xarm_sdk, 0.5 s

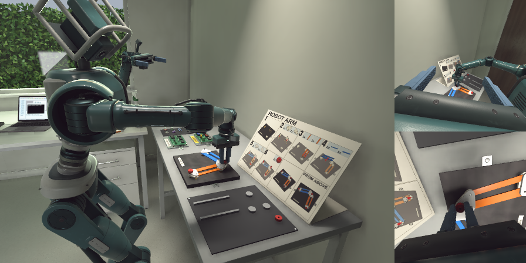R 552 -70 55, 0 0 -100, -99 -11 0, 20. L 305 278 453, 59 -81 -7, -81 -58 -12, 110. Base. Camera 170 -864 523, 28 89 -36, 96 -29 2
right.set_servo_cartesian([551.6, -69.9, 55.1, -179.8, -0.3, -83.8])
right.set_gripper_position(155)
left.set_servo_cartesian([305.1, 277.5, 453.0, -120.8, -82.2, -113.4])
left.set_gripper_position(850)
base.move(0.0, 0.0, 0.0)

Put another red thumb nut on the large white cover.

right.set_servo_cartesian([550.7, -68.9, 55.0, -180.0, 0.2, -113.6])
right.set_gripper_position(1)
left.set_servo_cartesian([304.9, 277.6, 453.1, -120.7, -82.2, -113.5])
base.move(0.0, -0.1, 0.0)
